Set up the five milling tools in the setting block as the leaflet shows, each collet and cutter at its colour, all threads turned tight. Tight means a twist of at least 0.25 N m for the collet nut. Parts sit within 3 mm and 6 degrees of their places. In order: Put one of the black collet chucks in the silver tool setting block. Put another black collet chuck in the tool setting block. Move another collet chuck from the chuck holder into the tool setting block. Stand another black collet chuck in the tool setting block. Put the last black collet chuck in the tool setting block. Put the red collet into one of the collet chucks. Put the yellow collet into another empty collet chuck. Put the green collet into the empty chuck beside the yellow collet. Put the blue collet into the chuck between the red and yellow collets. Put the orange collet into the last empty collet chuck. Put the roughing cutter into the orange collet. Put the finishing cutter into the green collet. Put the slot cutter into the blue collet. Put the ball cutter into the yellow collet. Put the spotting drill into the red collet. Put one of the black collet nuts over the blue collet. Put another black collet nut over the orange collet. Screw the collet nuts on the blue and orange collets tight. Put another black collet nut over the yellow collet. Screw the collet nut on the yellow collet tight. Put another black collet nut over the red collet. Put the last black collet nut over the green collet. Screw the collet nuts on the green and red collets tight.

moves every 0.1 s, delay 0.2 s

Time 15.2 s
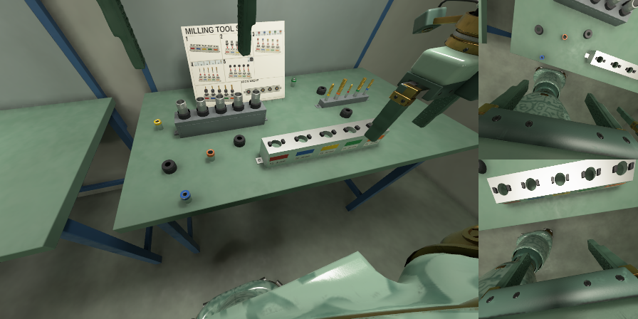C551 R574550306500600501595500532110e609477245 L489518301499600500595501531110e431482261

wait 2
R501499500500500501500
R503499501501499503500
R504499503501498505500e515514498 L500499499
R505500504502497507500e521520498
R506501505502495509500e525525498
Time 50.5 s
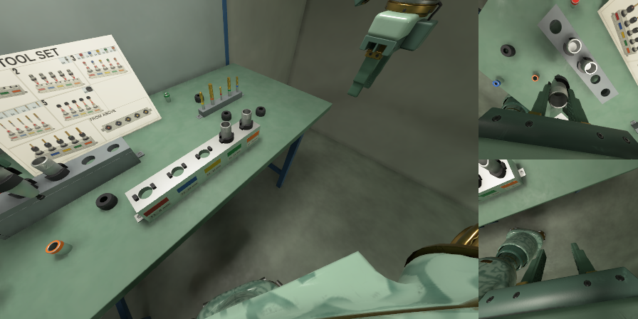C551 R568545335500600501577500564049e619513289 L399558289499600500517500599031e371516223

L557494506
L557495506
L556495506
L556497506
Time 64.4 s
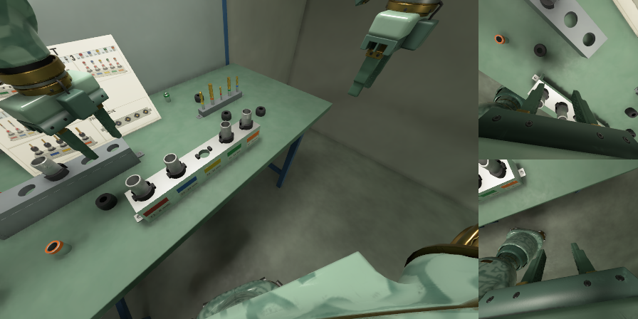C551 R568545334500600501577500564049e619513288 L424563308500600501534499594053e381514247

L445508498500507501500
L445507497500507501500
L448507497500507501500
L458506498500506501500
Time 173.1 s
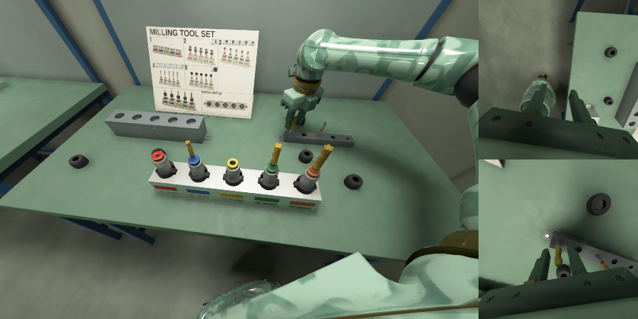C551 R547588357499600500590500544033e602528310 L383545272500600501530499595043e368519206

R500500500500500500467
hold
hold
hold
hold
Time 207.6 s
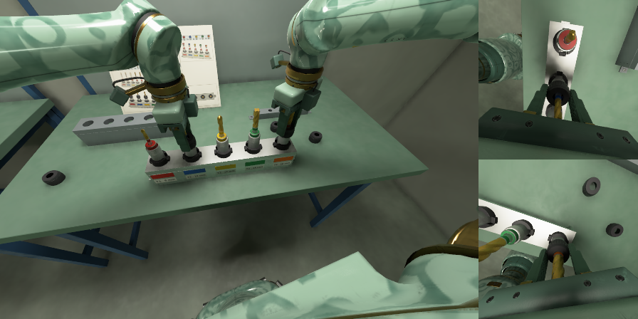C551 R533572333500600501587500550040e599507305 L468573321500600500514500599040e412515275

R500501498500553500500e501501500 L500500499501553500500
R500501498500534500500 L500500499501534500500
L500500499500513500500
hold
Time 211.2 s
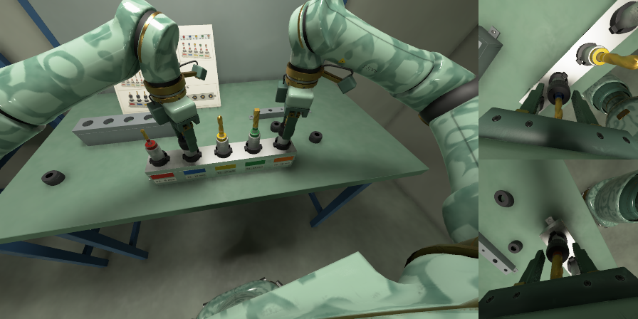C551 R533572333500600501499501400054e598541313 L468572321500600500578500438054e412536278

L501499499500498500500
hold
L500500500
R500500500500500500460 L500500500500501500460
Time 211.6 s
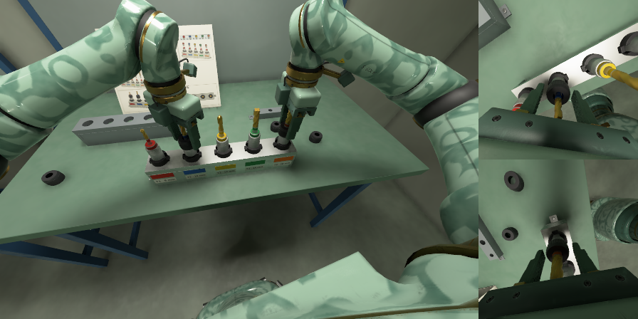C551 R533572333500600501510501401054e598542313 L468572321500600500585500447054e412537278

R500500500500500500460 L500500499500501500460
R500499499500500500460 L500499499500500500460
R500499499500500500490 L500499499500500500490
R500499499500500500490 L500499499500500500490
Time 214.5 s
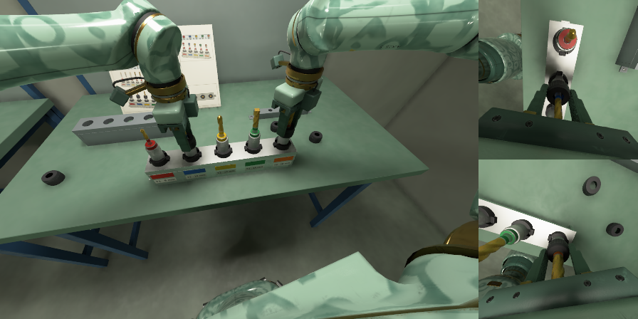C551 R533572333500600501587499549040e600512306 L469573321500600500514500599040e412515275

R500499499500552500500 L500499499500553500500
R500499499500534500500 L500499499500533500500
L500499499500512500500
hold
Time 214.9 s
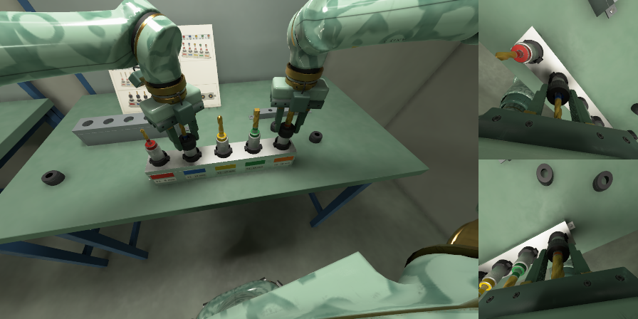C551 R533572333500600501598500482040e599507305 L468573321500600500575500567040e413514275

hold
R500499500500500500514 L500499499500500500514
hold
hold
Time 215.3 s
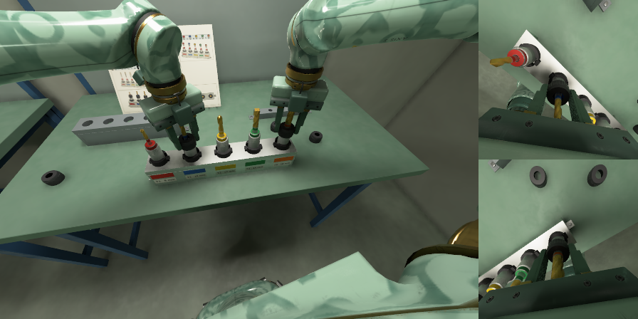C551 R533572333500600501598500480040e599507305 L468573321500600500576500565054e413514275

hold
R500500499500496500500 L500499500500496500500
R500500499500477500500 L500499500500477500500
R500500499500456500500 L500500499500456500500
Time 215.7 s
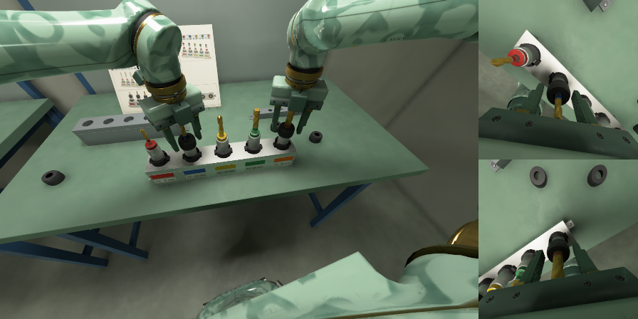C551 R533572333500600501598500482054e599507305 L468573321500600500574500567054e413514275

R501500499500445500500 L500500499500446500500
R500499499500443500500 L500499499500444500500
R500499499500444500500 L500499500500443500500
R500500499500444500500 L500500500500443500500
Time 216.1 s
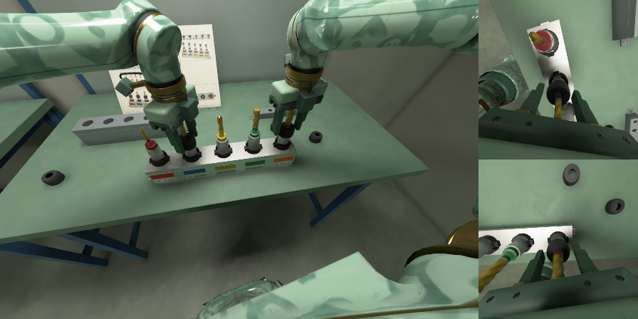C551 R533572333500600501585499552054e600513307 L468573321500600500512500599054e412515275

R500500500500443500500 L500500499500443500500
R500500500500443500500 L500499499500443500500e497509501
R500500499500444500500 L500499499500444500500
R500500499500444500500 L500500500500444500500
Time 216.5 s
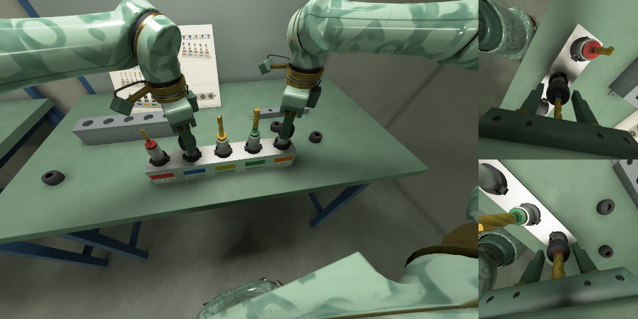C551 R533572333500600501518499598054e601519308 L468573321500600500434500575054e411518275

R500499499500443500500 L500500500500443500500
R500499500500443500500 L500500499500443500500
R500500499500444500500e499508502 L500499499500444500500
R500500499500444500500 L500500499500444501500
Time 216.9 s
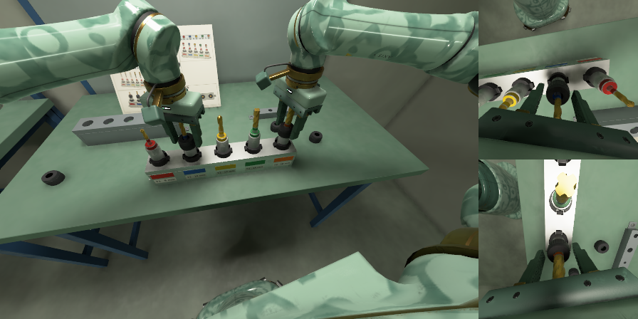C551 R533572333500600501439499579054e601525310 L468573321501600500400501501054e411522276

R500499499500444500500 L501500499499443500500e501512503
R500500499500444500500 L501500499500443500500
R500500500500443500500 L500500500500444500500
R500499500500443500500 L500499499500444500500
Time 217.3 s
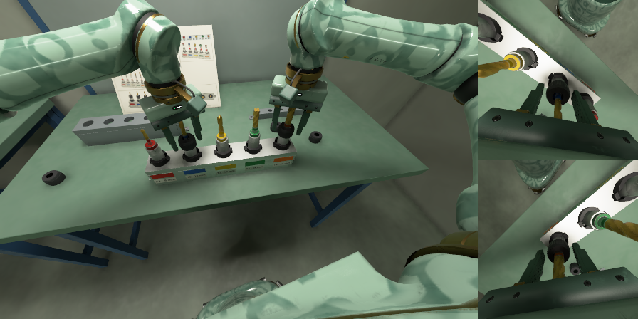C551 R533572333500600501400500509054e601529310 L469573321500600500432500427054e411526277

R500499499500444500500 L500499499499444500500
R500500499500444500500 L500500499499443500500
R500500499500443500500 L500500500500443500500e502514502
R500500499500443500500 L500500499500444501500
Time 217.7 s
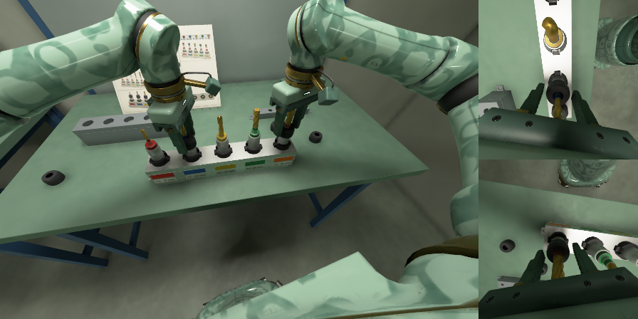C551 R533572333500600501427501432054e600535312 L468573321501600500508500400054e411530277

R500500499500444500500 L500500499500444500500
R500500500500448500500 L500500499500447500500
R500499500500467500500 L500500500500467500500
R500500500500488500500 L500499500500488500500
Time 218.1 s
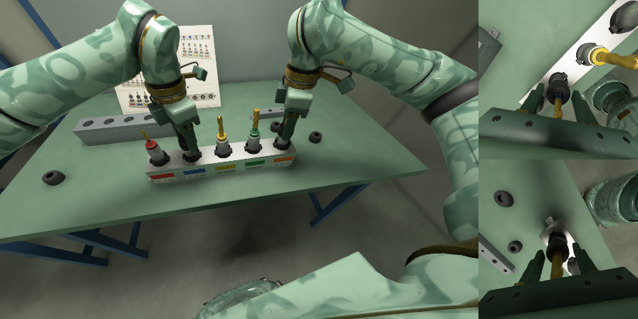C551 R533572333500600501499501400054e598541313 L468573321500600500578500438054e412536278

hold
hold
R500499499500500500460 L500500499500500500460
R500499499500500500460 L500500499500500500460
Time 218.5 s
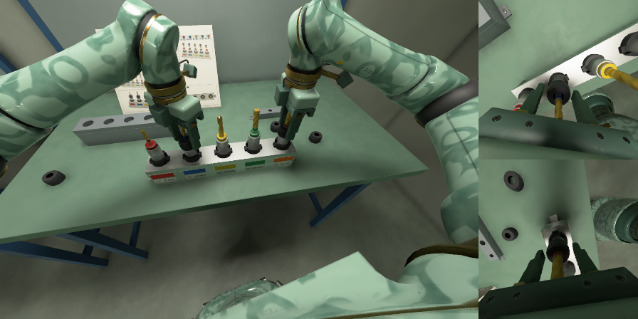C551 R533572333500600501510501401054e598542313 L468573322500600500585500447054e412537278

R500499499500500500460 L500499499500500500460
L500499499500500500490
L500499499500500500490
L500499499500500500490
R500499499500504500500 L500499499500504500500
R500499499500523500500 L500499499500524500500
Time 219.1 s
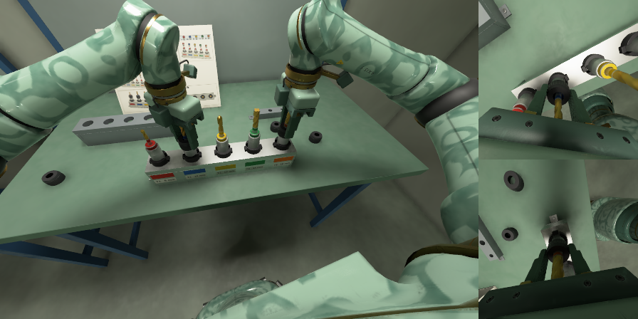C551 R533572333500600501510501401040e598542313 L468573321500600500585500447040e412537278

R500499499500544500500 L500499499500544500500
R500499499500555500500 L500499499500554500500
R500499499500557500500 L500499499500557500500
R500499499500557500500 L500499499500557500500
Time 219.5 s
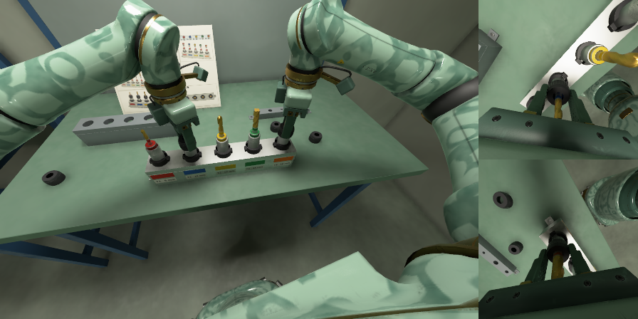C551 R533572333500600501458501409040e599537312 L468573321500600500546500411040e411533278

R501499499500556500500 L500499499500556500500e499492499
R500499499500556500500 L500499499500556500500
R500499499500557500500 L500499499500557500500
R500499499500557500500 L500499499501557500500
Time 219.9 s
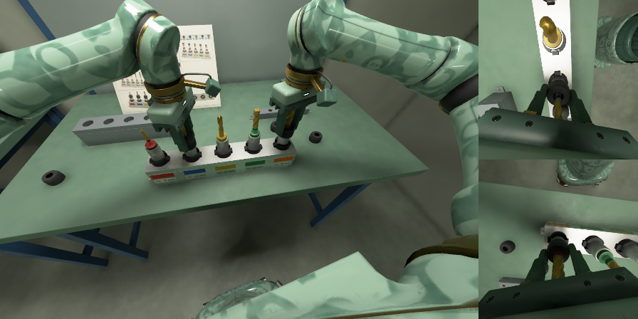C551 R533572333500600501404500470040e601531311 L468573321501600500465500406040e411528277

R500499499500556500500 L500499499501557500500
R500499499500556500500 L500499499500556500500
R500499499500557500500 L500499499500556500500
R500499499500557500500 L500499499501557500500
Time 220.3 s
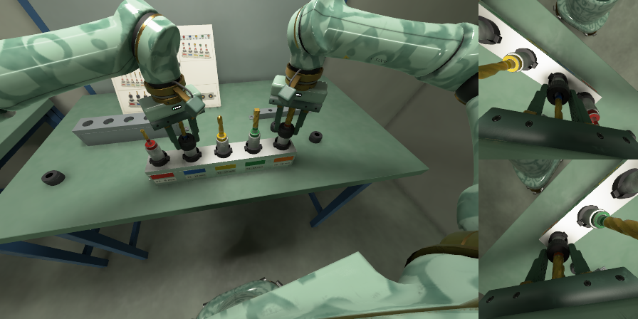C551 R533572333500600501414499551040e601526310 L468573321500600500407500464040e411524276

R500499499500556500500 L500499499501557500500
R500499499500556500500 L500499499500557500500
R500499499500557500500 L500499499500557500500
R500499499500557500500 L500499499500556500500
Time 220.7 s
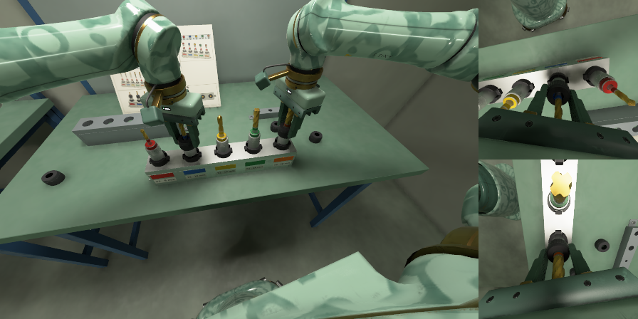C551 R533572333500600501480499598040e601521309 L468573321500600500411500545040e411519276

R500499499500557500500 L500499499501556500500
R500499499500557500500 L500499499500557499500
R500499499500556500500 L500499499500557499500e501497500
R500499499500556500500 L500499499500557500500
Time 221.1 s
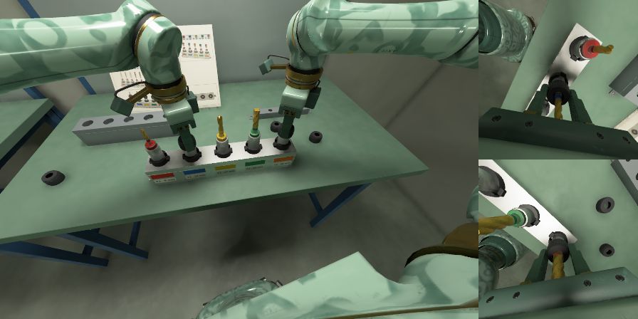C551 R533572333500600501560499580040e601515307 L468573321500600500473500596040e412516275

R500499499500557500500 L500499499500556500500
R500499499500557500500 L500499499500556500500
R500499499500553500500 L500499499500553500500
R500499499500533500500 L500499499500534500500
